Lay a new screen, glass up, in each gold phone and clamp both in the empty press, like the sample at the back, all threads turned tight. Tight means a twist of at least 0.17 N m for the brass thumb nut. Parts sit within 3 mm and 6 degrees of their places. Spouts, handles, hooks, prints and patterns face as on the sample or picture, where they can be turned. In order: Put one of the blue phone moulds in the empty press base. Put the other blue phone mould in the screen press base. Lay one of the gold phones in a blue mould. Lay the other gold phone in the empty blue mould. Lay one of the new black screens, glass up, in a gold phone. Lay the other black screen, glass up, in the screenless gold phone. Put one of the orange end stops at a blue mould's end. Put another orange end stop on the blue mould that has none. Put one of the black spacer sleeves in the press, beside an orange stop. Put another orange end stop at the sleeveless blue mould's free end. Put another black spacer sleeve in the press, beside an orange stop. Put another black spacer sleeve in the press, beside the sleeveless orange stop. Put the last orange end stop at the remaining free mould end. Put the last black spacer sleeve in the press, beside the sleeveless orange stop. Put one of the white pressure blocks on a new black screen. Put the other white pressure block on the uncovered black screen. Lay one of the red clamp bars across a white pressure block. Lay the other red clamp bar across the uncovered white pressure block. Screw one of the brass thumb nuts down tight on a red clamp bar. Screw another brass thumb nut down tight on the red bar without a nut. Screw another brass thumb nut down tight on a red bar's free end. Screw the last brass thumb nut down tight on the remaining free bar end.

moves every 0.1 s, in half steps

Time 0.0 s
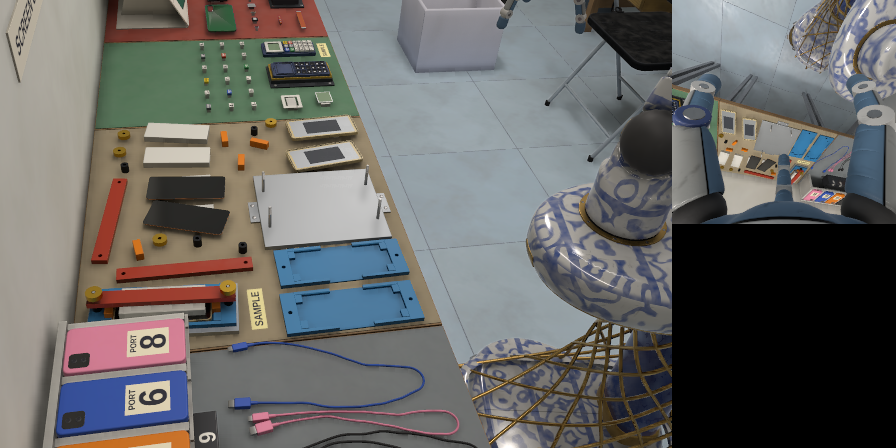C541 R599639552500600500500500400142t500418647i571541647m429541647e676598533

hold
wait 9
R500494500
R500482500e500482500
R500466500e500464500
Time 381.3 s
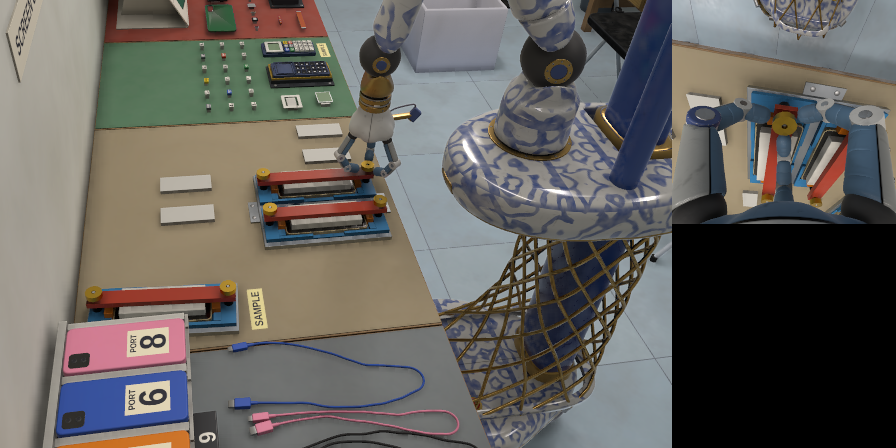C541 R529716529501600500484500401034t500475632i522513632m478512633e558577531

R500500498500386500500
R502500500500386500500
R502500500500384500500
R502500500500384500500
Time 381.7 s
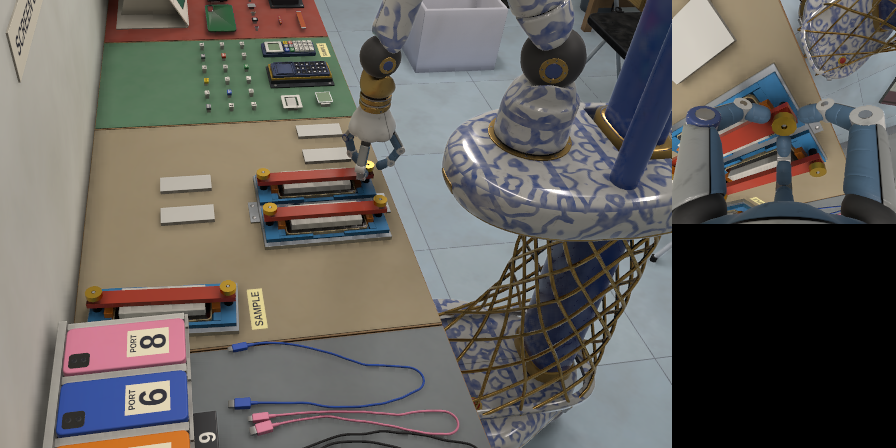C541 R529716529501600500574500433034t500475632i522513632m478512633e558578537

R502500500500386500500
R502502500500386500500t500503500i498499500m502499500
R500502500498384500500t500505500i496498500m504498500
R500502502498392500500
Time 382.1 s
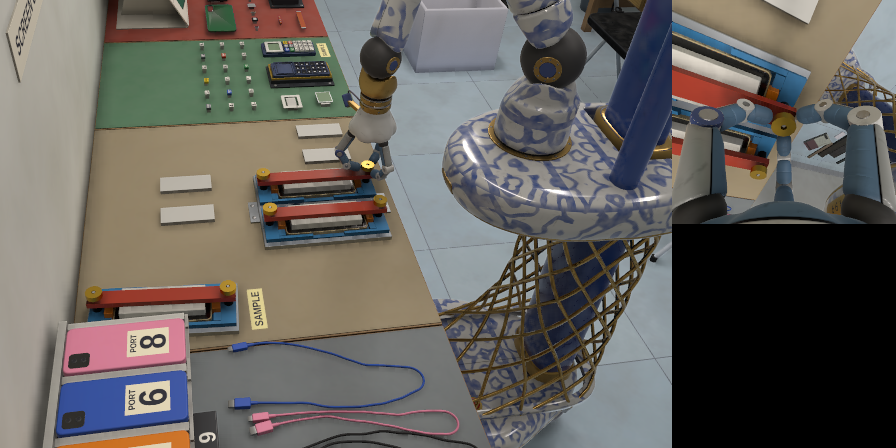C541 R529716529501600500599499515029t500478632i520511632m480511633e558579545

R500502502500432500500t500504500i496498500m504498500
Rt500500501i496498500m504497500
Rt500498500i496498500m504497500
Ri496498501m500499500
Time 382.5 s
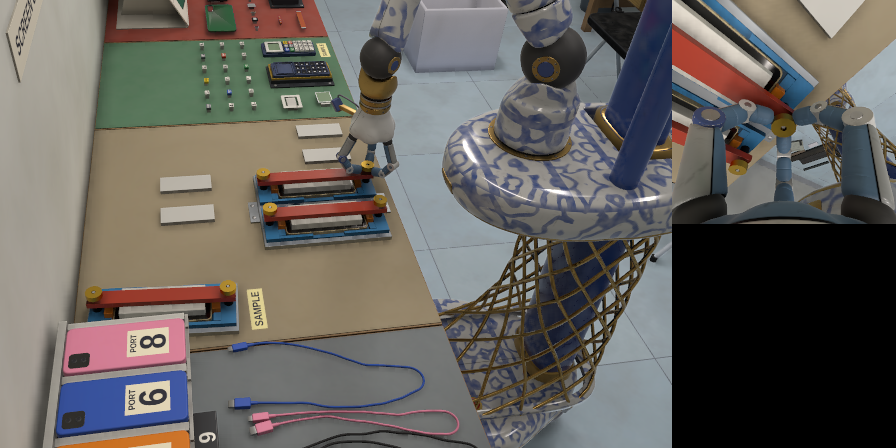C541 R529717529501600500594499534024t500478633i516509633m484509633e558580548

Rt500502498i498499498m503499498
Rt500506497i494497496m507497495
R500500500500508500500t500507497i493496495m508496495
R500498500500550500500t500504498i495497496m507496496
R500498498500594500500t500504498i494497496m507496496
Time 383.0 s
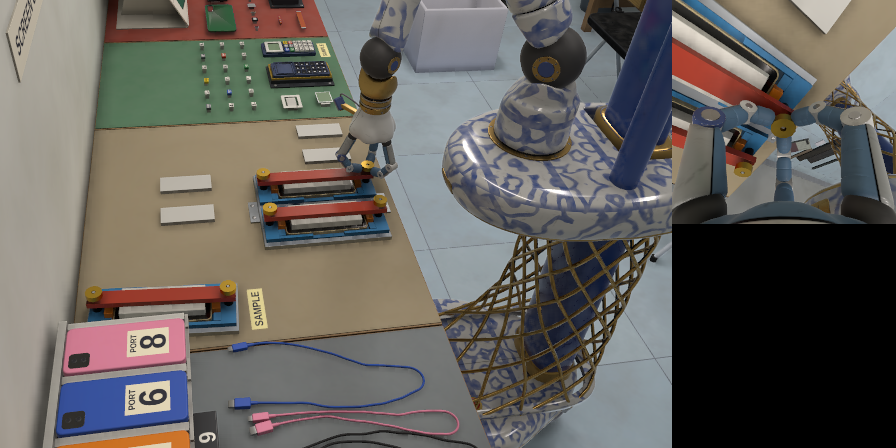C541 R529717529501600500596499527021t500480632i516509632m484509632e558579546

R500498498500612500500t500505498i493497496
R498498500500616500500t500506497i492496495m508495495
R498498500500618500500i490496494m509494494
R500498500500616500500t500507496m510494493
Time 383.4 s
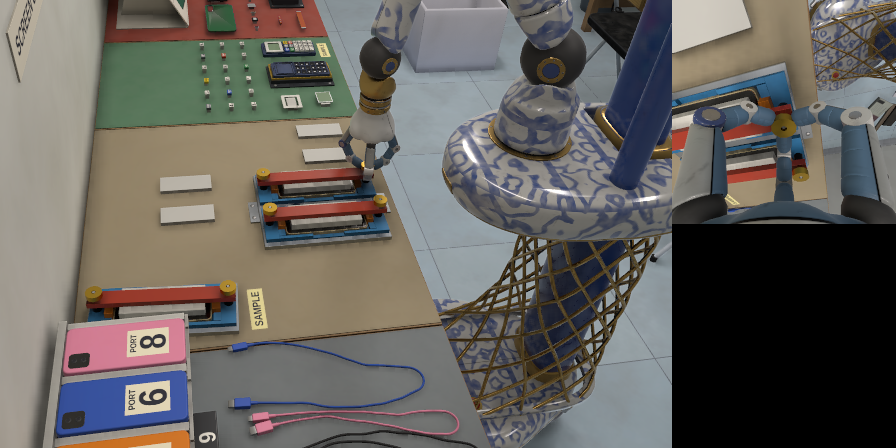C541 R529717529501600500577499436021t500481632i516509632m485509632e557578539

R500498500500618500500
R498498500500618500500
R498498500500616500500
R500498502500614498500
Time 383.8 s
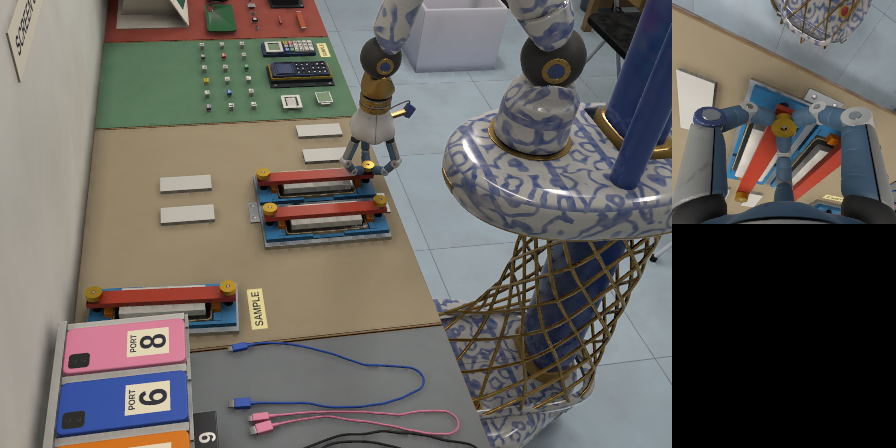C541 R529717529500600499497499400020t500481632i516509632m485509632e557578533

R500498502500616498500
R500498502500616500500e500500462
R500498502500616500500
R500498500500616498500
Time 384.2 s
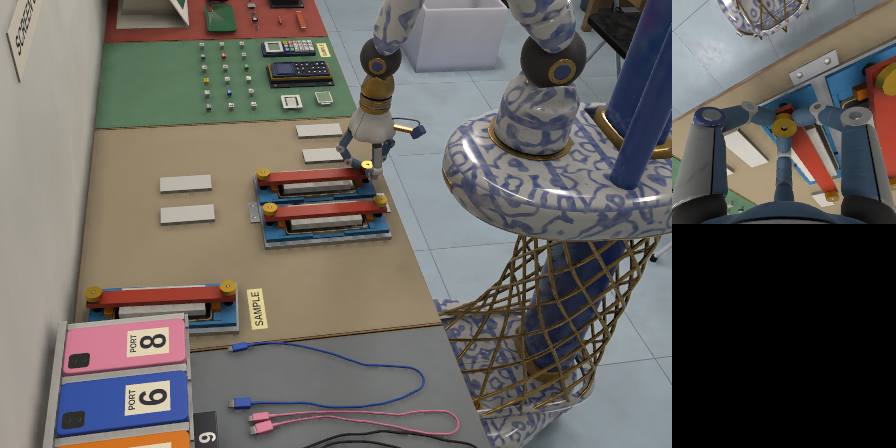C541 R529717529500600500420500440020t500481632i516509632m485509632e557578526

R500498502500616498500
R500498502500616500500
R500498500500616500500
R500498502500614500500
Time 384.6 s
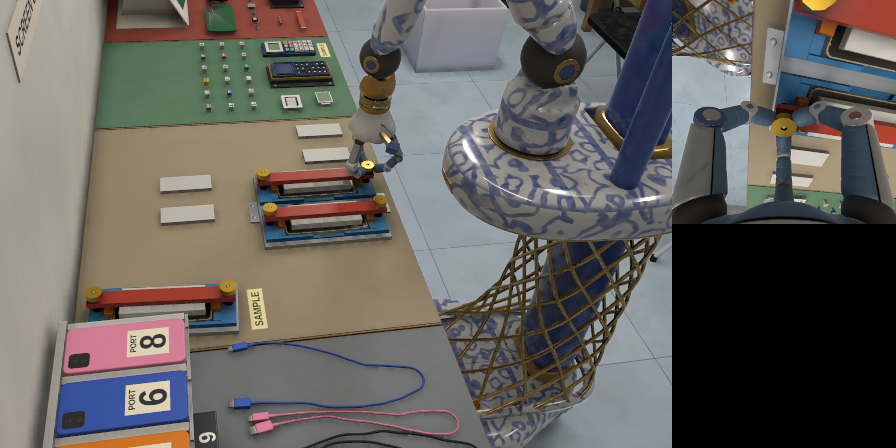C541 R529717529501600499403501525020t500481632i516509632m485508632e557579519

R500498502502614500500
R502498500500618500500m510496494
R502498500500616500500
R502498500500616498500
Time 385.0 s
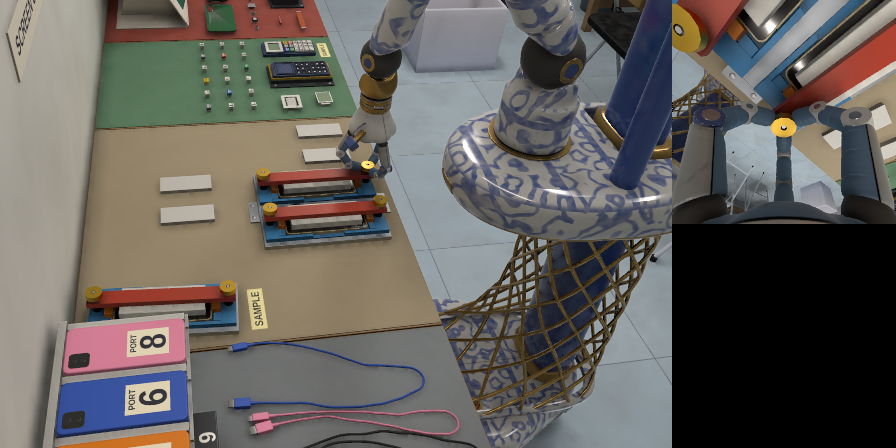C541 R529717529500600500458500591020t500481632i516509632m485509632e557580511

R500498500500618498500
R500498500500616500500
R500498500502616500500
R500498500502616500500e503520450
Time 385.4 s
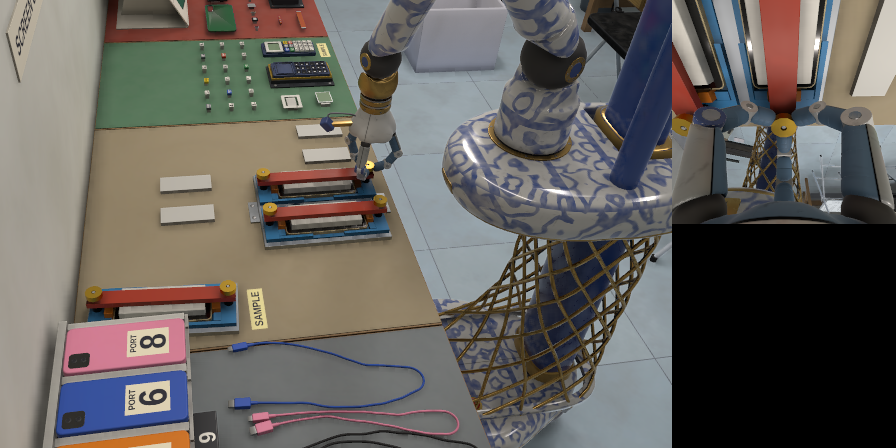C541 R529717529501600500545500589020t500481632i516509632m485509632e557583502

R500498500500616500500
R500498500500616500500t500505497i492497495m508496495
R500498500500616498500t500502499i497499499m503499499
R500498500500610498500t500499500i501500500m499500500
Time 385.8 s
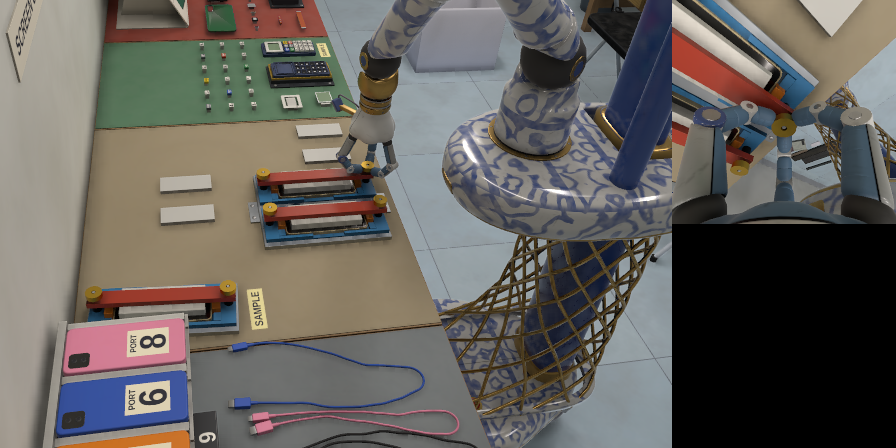C541 R529717529501600500598499521021t500481632i516509632m485509633e557588493

R500498500500564500500t500498500i501500500m499500500
R500498500500510500500i501501499m499500499
R502498500500452500500t500498499i501501499m498501499
R502498500500410500500t500496500i504503500m495503500e504484522
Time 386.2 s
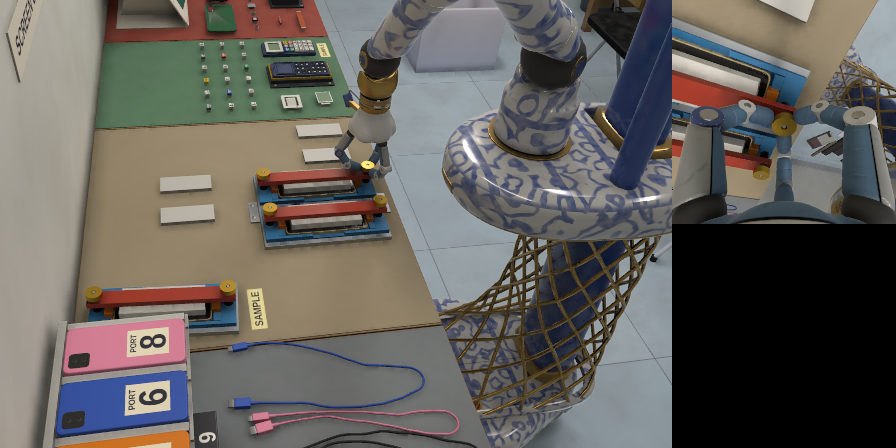C541 R529716529501600500600499509025t500479632i518510632m483510633e557588492

R502498502500390500500m494503500
R500498502500384502500m496502500
R500498502500384502500t500499501
R500498502500382500500
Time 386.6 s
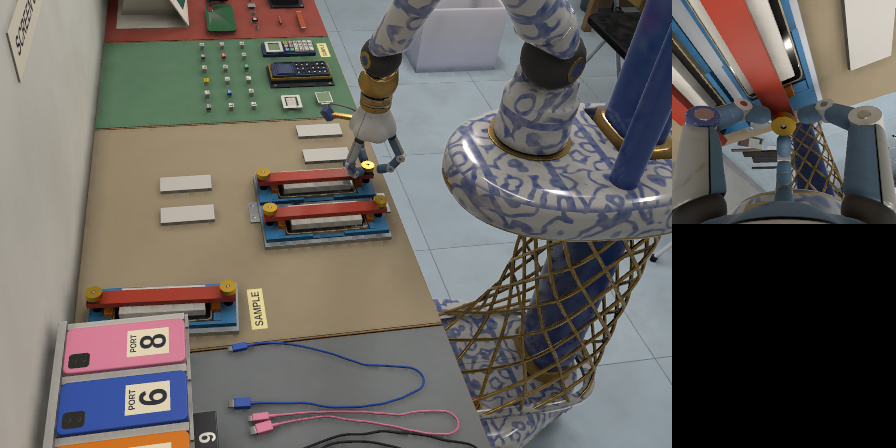C541 R529716529500600500558500581034t500475632i522512633m478513633e558583500

R500498500500384500500
R500498500500384500500
R500500502500382500500
R498500502498382500500
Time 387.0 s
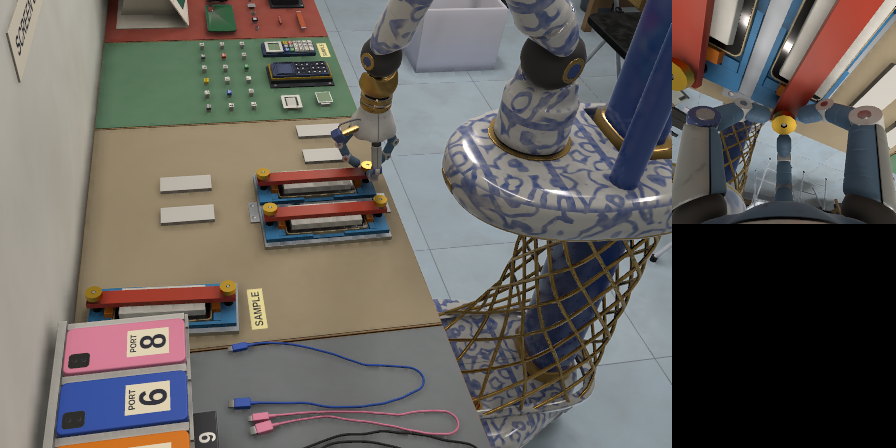C541 R529716530500600500472500596034t500475633i522513633m478513632e558580509

R498500500498384500500
R500498500500384500500
R500498500500382500500
R498500500500384500500e499496528
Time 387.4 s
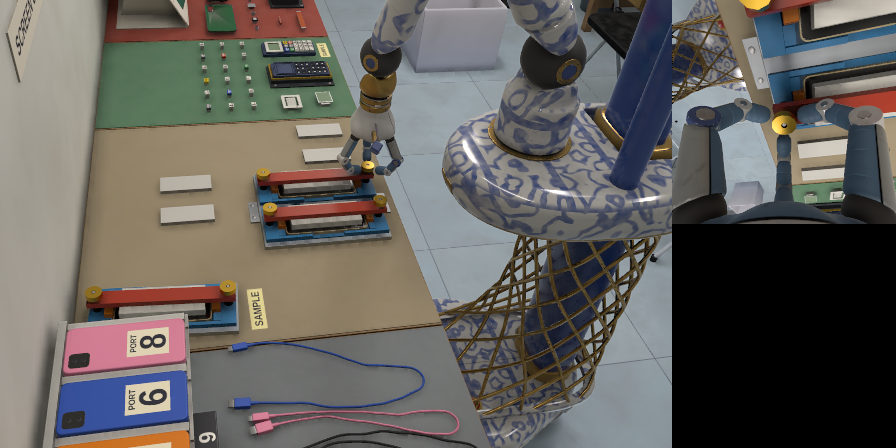C541 R529716529500600500408500538034t500475633i522513633m478513632e558578518

R498500500500384500500
R500500500500384500500
R500500500500386500500
R500500498500384500500
